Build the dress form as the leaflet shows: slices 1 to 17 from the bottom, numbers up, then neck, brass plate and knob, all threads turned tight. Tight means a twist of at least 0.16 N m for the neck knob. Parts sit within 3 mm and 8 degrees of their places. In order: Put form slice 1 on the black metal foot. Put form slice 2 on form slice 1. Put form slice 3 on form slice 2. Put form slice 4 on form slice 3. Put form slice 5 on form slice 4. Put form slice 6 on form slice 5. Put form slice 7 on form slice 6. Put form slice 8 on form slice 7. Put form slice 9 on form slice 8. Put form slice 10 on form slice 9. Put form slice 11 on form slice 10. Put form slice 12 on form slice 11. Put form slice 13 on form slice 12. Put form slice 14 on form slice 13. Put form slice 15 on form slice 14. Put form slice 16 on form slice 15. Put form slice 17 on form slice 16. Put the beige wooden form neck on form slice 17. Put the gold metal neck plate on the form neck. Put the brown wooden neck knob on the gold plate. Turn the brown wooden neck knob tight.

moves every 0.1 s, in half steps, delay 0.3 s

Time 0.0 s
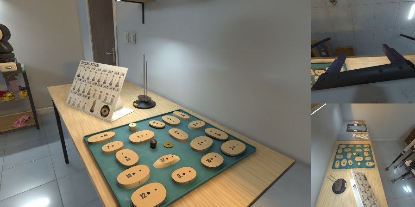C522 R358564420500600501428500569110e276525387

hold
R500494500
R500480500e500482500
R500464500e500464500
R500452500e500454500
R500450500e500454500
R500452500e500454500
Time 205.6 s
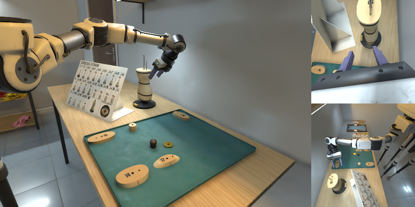C522 R501563485454581537560498580057e443505435

R536564373486460473500e489538511
R534564375488460471500e483538511
R532566374490460471500e481542511
R532566374492460470500e477548512
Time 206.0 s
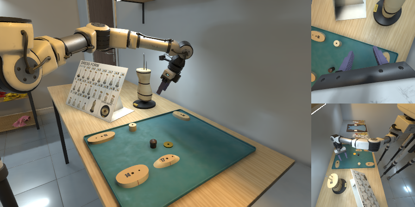C522 R510575458462591516536498593057e443510436

R534562377494460470500e481550509
R531560386496460470500e484558507
R529556396498464472500
R524546414499470478500
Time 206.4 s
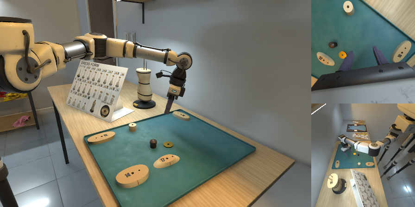C522 R517589431480598503507498600057e440519438

R518534433499476482500
R511524455501484488500
R508514473502492494500
R505506488500496496500
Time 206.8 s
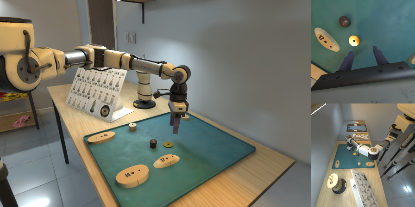C522 R523599412497600500484499599057e439529439

R502502496
hold
hold
R494506498
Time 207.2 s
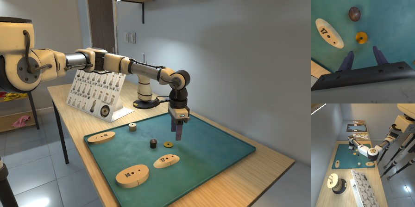C522 R524601409501600501480499598057e439531438

R488512499
R478522497
R472532496500500502500
R474540496e482510503
R482540497
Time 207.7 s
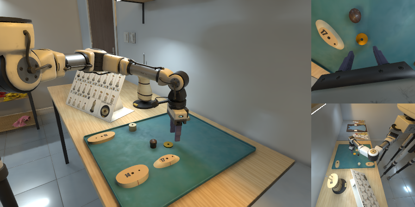C522 R522603408501600501480500598057e437532439

R490532499
R496522498
hold
R500504502
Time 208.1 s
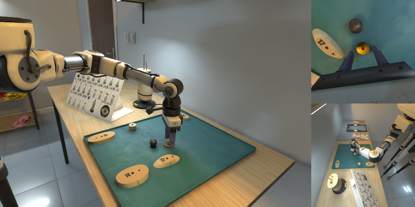C522 R517611408500600501480499598057e434535439

R500504502500500500477
hold
hold
hold
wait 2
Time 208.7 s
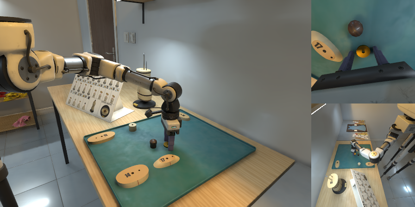C522 R517613407500600501480499598057e434536439

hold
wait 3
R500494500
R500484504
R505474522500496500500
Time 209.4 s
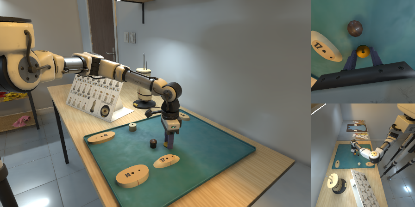C522 R517613408500600501480499598039e434536439

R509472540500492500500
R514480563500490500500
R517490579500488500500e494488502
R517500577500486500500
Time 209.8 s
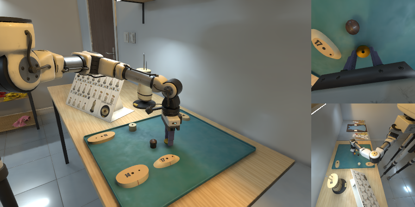C522 R518608412500600501477499597040e433534439

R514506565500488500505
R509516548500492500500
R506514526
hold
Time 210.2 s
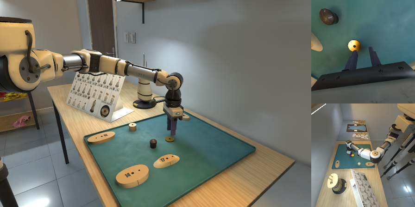C522 R521608428500600500468500595034e433533440

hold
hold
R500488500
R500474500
